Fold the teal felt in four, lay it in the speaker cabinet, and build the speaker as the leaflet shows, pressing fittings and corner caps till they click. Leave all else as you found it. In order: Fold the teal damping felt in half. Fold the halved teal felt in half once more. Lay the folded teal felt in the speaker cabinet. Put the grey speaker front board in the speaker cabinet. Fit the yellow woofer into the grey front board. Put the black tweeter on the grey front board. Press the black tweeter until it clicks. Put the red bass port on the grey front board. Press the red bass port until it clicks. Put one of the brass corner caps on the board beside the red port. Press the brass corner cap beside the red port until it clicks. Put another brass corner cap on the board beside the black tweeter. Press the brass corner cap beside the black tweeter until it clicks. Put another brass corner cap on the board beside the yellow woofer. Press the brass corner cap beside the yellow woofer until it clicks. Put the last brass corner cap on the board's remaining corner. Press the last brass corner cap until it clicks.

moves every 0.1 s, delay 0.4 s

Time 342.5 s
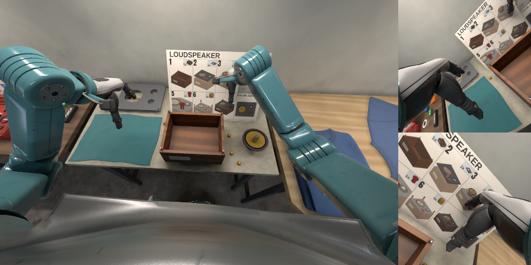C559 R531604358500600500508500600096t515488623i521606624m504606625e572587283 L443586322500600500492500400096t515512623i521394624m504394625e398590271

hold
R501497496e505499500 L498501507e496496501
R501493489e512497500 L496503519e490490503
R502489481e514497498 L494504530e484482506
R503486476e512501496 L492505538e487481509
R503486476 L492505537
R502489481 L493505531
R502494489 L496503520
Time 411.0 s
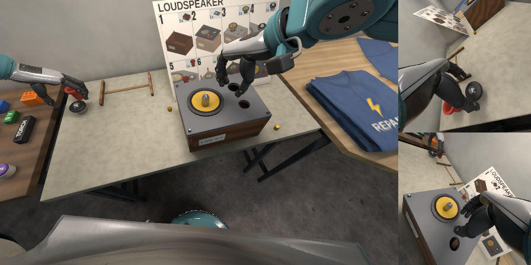C559 R523562320499600501438499578035t515522624i521571625m504572626e606520281 L389592337500600499413500450074t515498625i521409625m504409625e368542258

R552493496499510499500
R552493497500510499500
R551494496500509500500
R551494496500509500500
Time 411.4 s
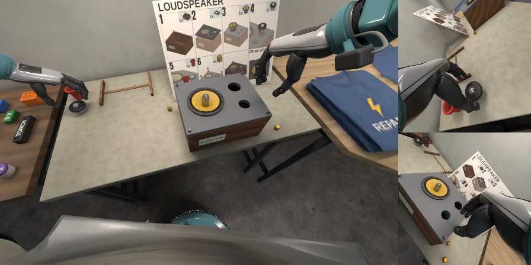C559 R545559318499600501449499586035t515522624i521571625m504572626e621521266 L389592337500600499413500450074t515498625i521409625m504409625e368542258

R550494496499509499500
R546494496499509499500
R537496497500507500500
R526497498500505500500
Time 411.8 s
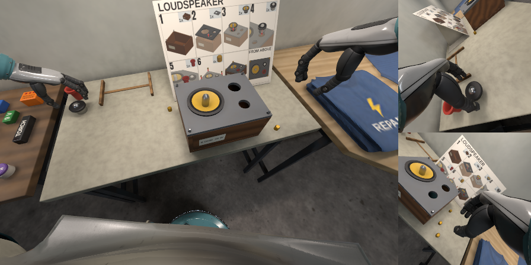C559 R569556316499600501463499593035t515522624i521571625m504572626e631526246 L389592337500600499413500450074t515498625i521409625m504409625e368542258

R514498499
hold
hold
hold
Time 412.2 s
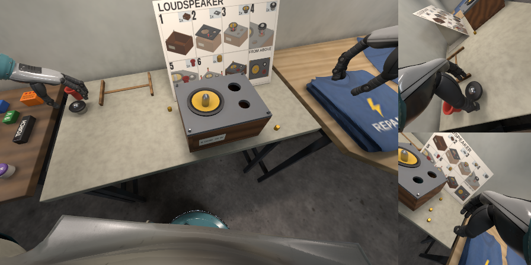C559 R586554315499600500473499596035t515522624i521571625m504572626e634529236 L389592337500600499413500450074t515498625i521409625m504409625e368542258

L500507500t500496500i500505500m500505500
L500513500
L500516500t500496500i500505500m500505500
L501514499t500496500i500505500m500505500
L501508499t500496500i500505500m500505500
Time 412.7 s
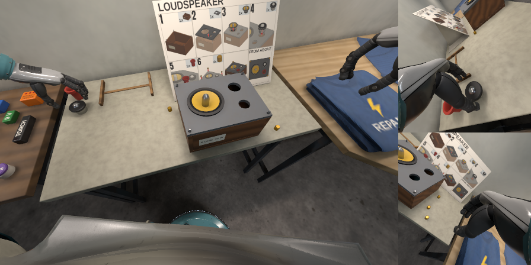C559 R587554314500600500473500596035t515522624i521571625m504572626e634529235 L389592337500600499413500450074t515498625i521409625m504409625e368542258

Lt500496500i500505500m500505500
Lt500496500i500505500m500505500
Lt500496500i500505500m500505500
Lt500496500i500505500m500505500
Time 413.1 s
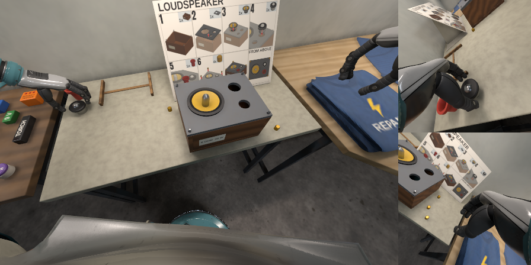C559 R587554314500600500473500596035t515522624i521571625m504572626e634529235 L389598337500600499413500450062t515493625i521416625m504416625e368543258

Lt500496500i500505500m500505500
Lt500496500i500505500m500505500
Li500502500m500501500
Lt501488499i500506499m500502499
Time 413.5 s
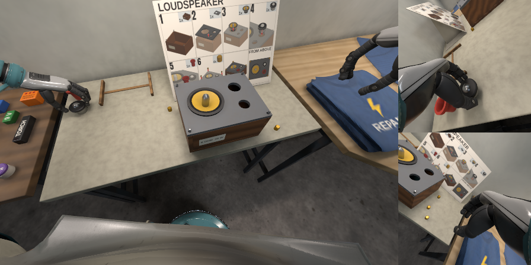C559 R587554314500600500473500596035t515522624i521571625m504572626e634529235 L389598337500600499413500450053t515489625i521421625m504421625e368543258

Lt501480497i500510498m500504498
Lt501479497i499512498m500506498
Lt501479496i499514497m500508498
L500498500m500509498
L504491499
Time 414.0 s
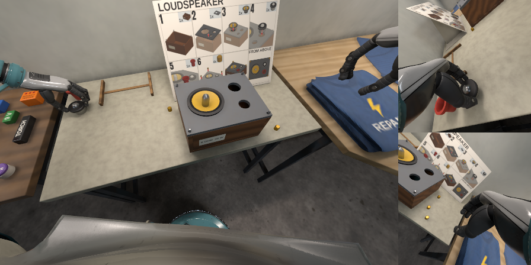C559 R587554314500600500473500596035t515522624i521571625m504572626e634529235 L389598337500600499413500450047t515486624i522424625m504424625e368543258

L511482498
L524477494
L537476490
L544476488
L545476488
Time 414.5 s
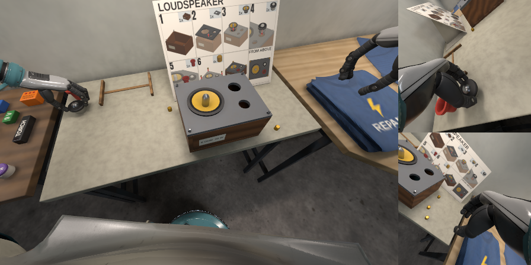C559 R587554314500600500473500596035t515522624i521571625m504572626e634529235 L390597337500600499413500450046t515486624i521425625m503425625e368543257

L545476488
L546476488
L546477488e503497510
L546477488
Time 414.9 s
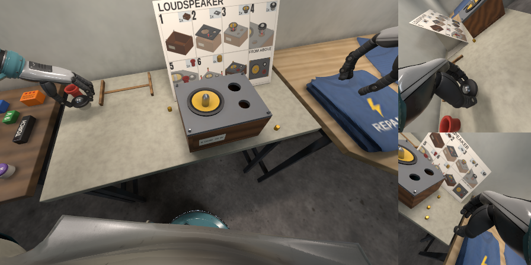C559 R587554314500600500473500596035t515522624i521571625m504572626e634529235 L406585332499600499414499450046t515486624i521425625m503425625e367539255

L545476488
L545476488
L546477489
L547478491
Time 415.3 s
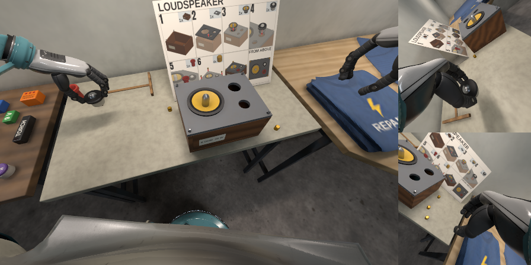C559 R587554314500600500473500596035t515522624i521571625m504572626e634529235 L426576327499600499414499450046t515486624i521425625m503425625e368539259

L548480494
L549482496e524495538
L551485499e530493540
L551487502e535493540
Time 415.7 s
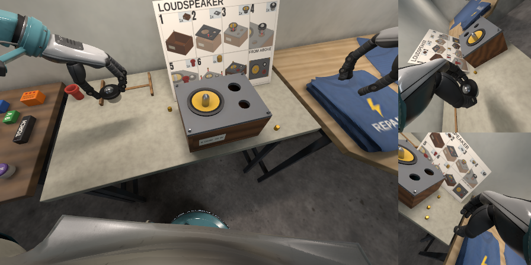C559 R587554314500600500473500596035t515522624i521571625m504572626e634529235 L443567323499600499414499450046t515486624i521425625m503425625e371539266

L551490505e537494537
L551492508e540493534
L551495511
L551497513
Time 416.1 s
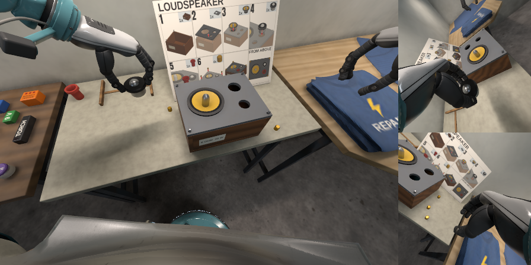C559 R587554314500600500473500596035t515522624i521571625m504572626e634529235 L464559321499600499414499450046t515486624i521425625m503425625e382538283

L550499515
L550500516501500499500
L550500517
L549500517
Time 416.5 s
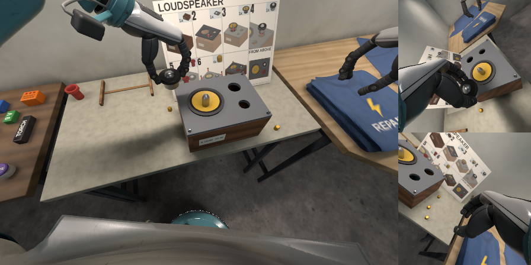C559 R587554315500600500473500596035t515522624i521571625m504572626e634529236 L486556324499600499413499450046t515486624i521425625m503425625e399535298

L549500517e548492509
L547504516e544493505
L535515512
L521526508
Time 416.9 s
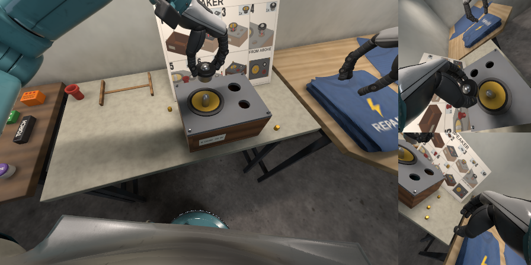C559 R587554315500600500473500596035t515522624i521571625m504572626e634529235 L507556331500600499414499450046t515486624i521425625m503425625e420533307

L508529504
L502524502
L499514500
hold
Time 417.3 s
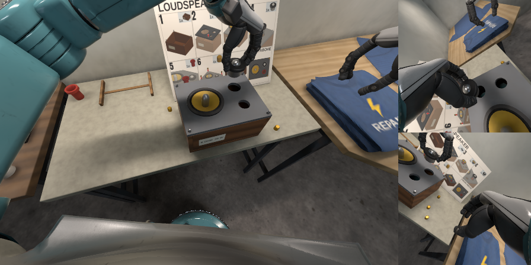C559 R587554315500600500473500596035t515522624i521571625m504572626e634529236 L527560337500600499413499450046t515486624i521425625m503425625e439533309

hold
hold
L500501499
L499503499
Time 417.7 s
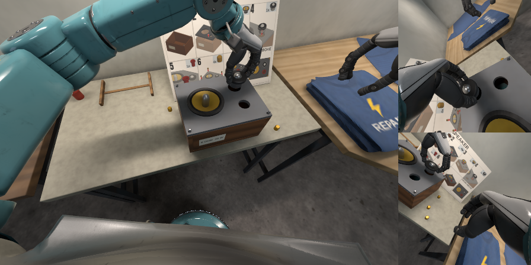C559 R587554315500600500473500596035t515522624i521571625m504572626e634529235 L528568338500600500413500450046t515486624i521425625m503425625e439537309

L499505499t500479497m501508499
L500505500
L500506500
L500507500
L500509500
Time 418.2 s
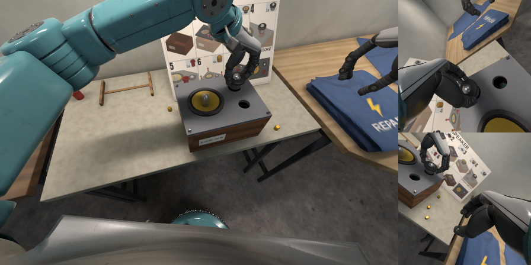C559 R587554315500600500473500596035t515522624i521571625m504572626e634529235 L528569337500600500413500450046t515486624i521425625m503425625e438538309

L500509500
L500506500
hold
hold
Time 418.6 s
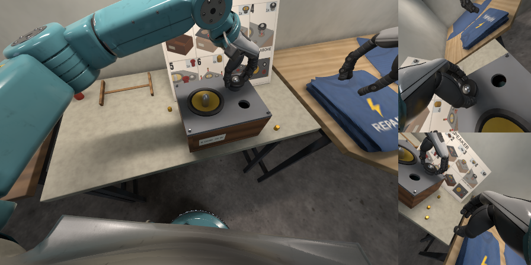C559 R587554315500600500473500596035t515522624i521571625m504572626e634529235 L528571337500600500413500450046t514486624i521425625m504424626e438539309

hold
Lt501489499i499507499m501504499
Lt500499500i500501500m500501500
Lt500501500i500499500m500499500
